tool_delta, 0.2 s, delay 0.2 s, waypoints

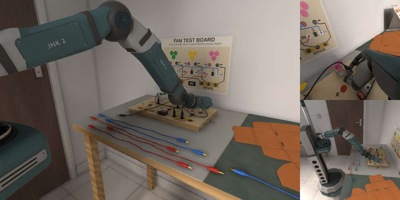R 236 310 833, 11 57 81, 99 0 -13, 0, tips 18 36 106, 19 56 108, 6 45 63. Base. Camera 364, -1 31 95, 100 3 0

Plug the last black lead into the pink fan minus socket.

R497502510501500499499t500505498i501493495m500499500 B500500500
